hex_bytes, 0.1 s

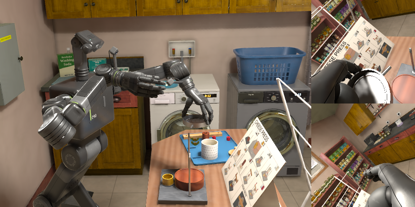R 1 349 1278, 97 16 16, 17 -4 -98, 96, tips 15 -12 123, 21 106 124, 4 106 125, -13 107 122, -28 104 102. L 159 578 1465, -5 100 -5, -79 -1 61, 96, tips 16 18 120, 21 -107 124, 4 -105 126, -12 -101 122, -28 -100 104. Base. Camera 874, -1 32 95, 100 3 0

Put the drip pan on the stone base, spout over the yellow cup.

80080080080080080000080080080080080080080080080080080080080080080089D7CE7E47FF8028EE04D800800800800800800800800800800800800800800800800800800
